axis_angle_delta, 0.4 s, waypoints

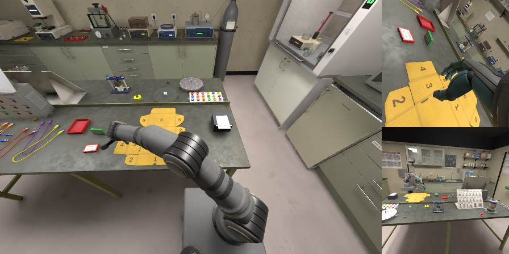R 398 501 134, 4 3 -100, 84 54 5, 40, tips 13 13 104, 20 66 106, 5 65 105. Base. Head 0 50. Camera 16 158 687, 64 0 -77, 0 -100 0

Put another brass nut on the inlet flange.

position: 0.0 0.1 -0.1; rotation: -0.99 0.12 0.08 0.1; gripper: 4.0; thumb: 0.0 -0.1 0.0; index: 0.0 0.1 0.0; middle: 0.0 0.1 0.0
base: -0.1 3.2 0.0
head: 0.6 0.0
